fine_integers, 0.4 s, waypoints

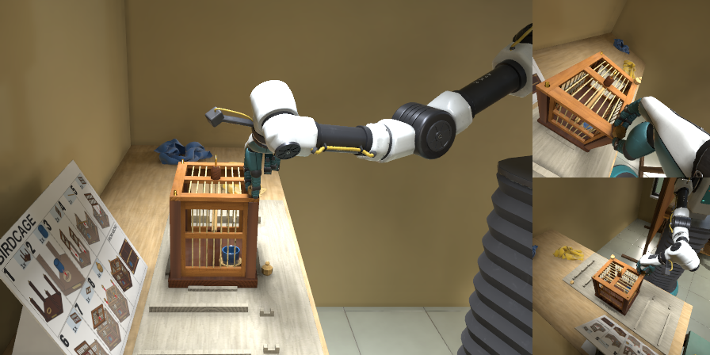R 593 -320 243, 1 0 -100, -30 -95 0, 17, tips 13 31 124, 24 63 125, 6 63 125, -10 43 56, -22 42 51. Base. Camera 981 560 621, -40 -85 -34, -91 41 5
59284,-31973,24262,31020,-4843,125,1697,1337,3081,12411,2401,6294,12500,581,6262,12459,-985,4284,5570,-2186,4151,5069,0,0,0

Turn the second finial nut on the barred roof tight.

59202,-32155,24262,30672,-6870,-88,208,1852,4973,11797,2206,5395,12200,581,5555,12156,-991,4313,5531,-2134,4109,5133,-16,-16,0
